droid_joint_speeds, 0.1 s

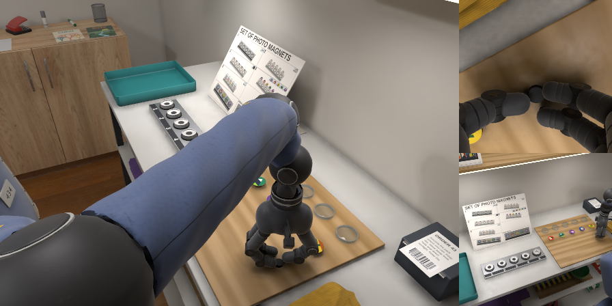R joints 144 54 -139 113 -77 25 -11, 666 -446 19, 1 1 -100, -86 50 0, 9, tips 0 -17 158, 15 16 161, -15 13 159. Torso joints 373. Base. Camera 338 -868 672, 36 74 -57, 90 -44 0

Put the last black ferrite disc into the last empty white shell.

[0.07, -0.03, 0.05, -0.05, -0.09, 0.10, -0.04, 1.00, 0.000, 0.000, 0.000, 0.000, 0.000, 0.000, 0.000, 0.000, 0.000, 0.001, 0.000, 0.000, 0.00]
